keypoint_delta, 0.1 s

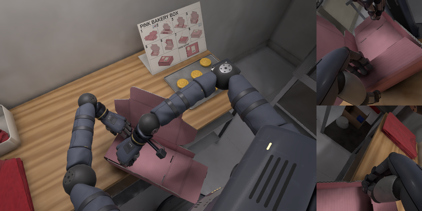R -110 790 235, 0 100 0, -83 0 -56, 0, tips 15 42 124, 21 51 126, 4 49 125, -13 51 122, -28 53 110. L -177 844 373, 10 99 -4, -90 10 42, 44, tips 15 -18 124, 21 -79 125, 4 -75 123, -13 -75 121, -27 -78 109. Base. Camera 1728, 0 84 54, 100 0 0

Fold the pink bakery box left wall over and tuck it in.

R499501502500500499500500499t501513495i499492496m500497498r500500500l500501500 L504526498503499498492501503t500496500i500505500m500501502r500505500l500504500 B500500500
